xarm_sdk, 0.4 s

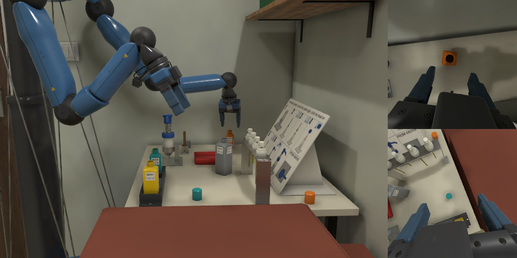R 540 -175 303, 50 5 -87, 9 -100 0, 94. L 592 463 127, 1 35 -94, 100 -3 0, 64. Base. Camera 829 -1162 466, -24 95 -22, 97 25 -1
right.set_servo_cartesian([540.0, -175.2, 303.3, -179.8, -29.9, 4.9])
right.set_gripper_position(850)
left.set_servo_cartesian([592.1, 463.2, 127.3, -179.9, -20.3, 88.4])
left.set_gripper_position(582)
base.move(0.0, 0.0, 0.0)

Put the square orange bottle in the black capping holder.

right.set_servo_cartesian([539.8, -175.5, 303.3, -179.8, -29.9, 4.9])
left.set_servo_cartesian([587.7, 476.6, 122.6, -179.9, -20.3, 92.4])
base.move(0.0, 0.1, 0.0)
